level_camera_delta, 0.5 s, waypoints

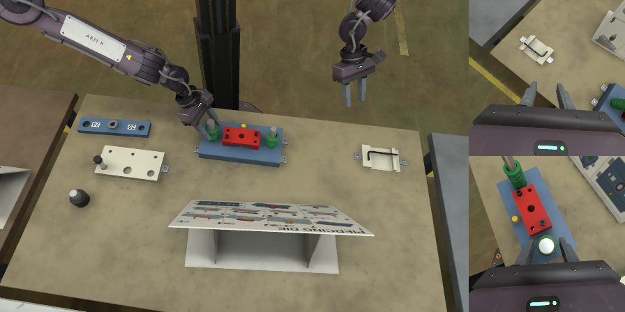R -75 825 528, 44 87 -24, -47 0 -88, 50. L 353 748 582, 22 86 -46, -90 0 -43, 40. Base. Camera 902, 0 89 47, 100 1 0

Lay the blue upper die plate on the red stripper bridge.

R500500499500500500516 L500500500 B500500500
